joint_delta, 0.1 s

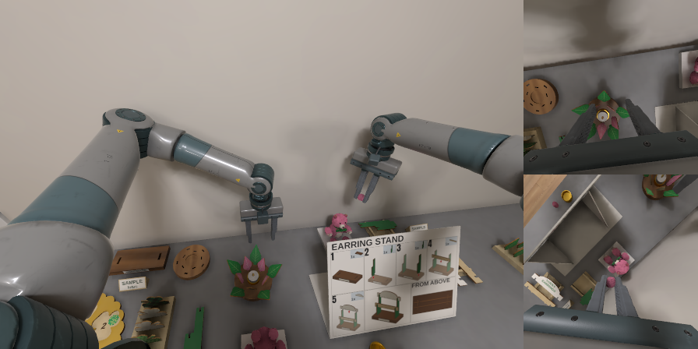R joints 97 12 -105 59 -77 82 67, 755 -81 263, -1 -1 -100, 37 93 -1, 19. L joints 96 41 -116 115 -97 67 -74, 535 209 152, 1 0 -100, 52 -86 1, 69. Torso joints 830. Base. Camera 138 36 750, 74 32 -60, 39 -92 0

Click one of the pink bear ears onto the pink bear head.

R469447489414494477620481 L500501500501502502500500 B500500500
